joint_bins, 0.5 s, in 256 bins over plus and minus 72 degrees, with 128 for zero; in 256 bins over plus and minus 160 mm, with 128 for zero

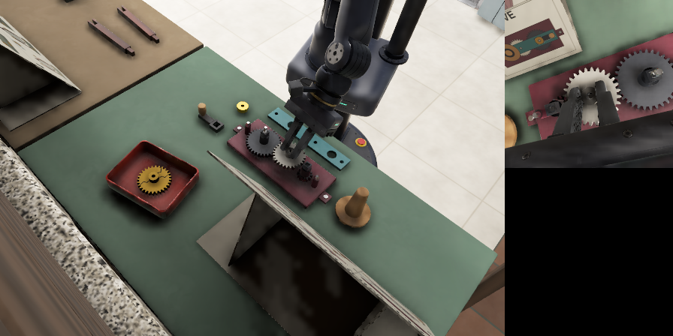R joints -17 22 109 -43 28 -109, 503 63 71, 51 -18 -84, -33 -94 0, 19. Torso joints 417. Base. Camera 1043 220 761, -53 -24 -81, -48 87 6

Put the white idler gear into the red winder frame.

128 131 129 122 125 134 0 128 128 128 128
